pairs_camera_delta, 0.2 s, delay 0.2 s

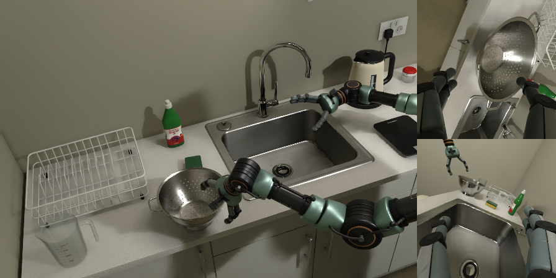R 374 -98 1614, -89 40 -23, -46 -80 39, 126, tips 0 -75 146, 12 74 147, -12 74 147. L 27 198 1282, -29 44 85, -65 -75 16, 108, tips 0 63 146, 12 -62 147, -12 -62 147. Camera 2021, -10 -77 -62

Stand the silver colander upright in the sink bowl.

R: position x=+0 y=+0 z=+0 | L: position x=-4 y=+30 z=+33 rotation rx=+0.0 ry=+0.0 rz=+0.1 grip=-27 thumb thumb_x=+0 thumb_y=-11 thumb_z=+0 index index_x=+0 index_y=+19 index_z=+0 middle middle_x=+0 middle_y=+19 middle_z=+0
